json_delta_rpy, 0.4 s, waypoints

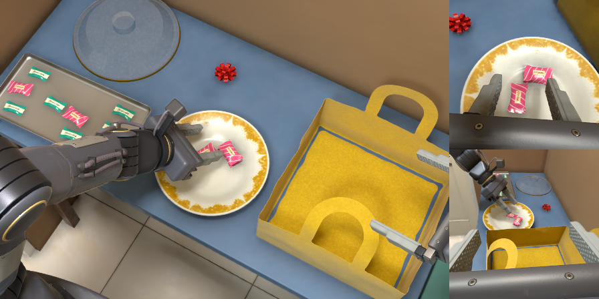R 503 -232 289, 7 93 -37, 99 -1 17, 110. L 485 102 70, 68 -24 -69, -33 -94 0, 54. Camera 98 -222 1124, 34 25 -91, 58 -81 0

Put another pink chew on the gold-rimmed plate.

{"right": {"position": {"x": 0.2, "y": -0.2, "z": -0.1}, "rotation": {"roll": -0.1, "pitch": -0.1, "yaw": 0.0}}, "left": {"position": {"x": -83.3, "y": 127.2, "z": -10.5}, "rotation": {"roll": 0.5, "pitch": 1.8, "yaw": 18.3}}}
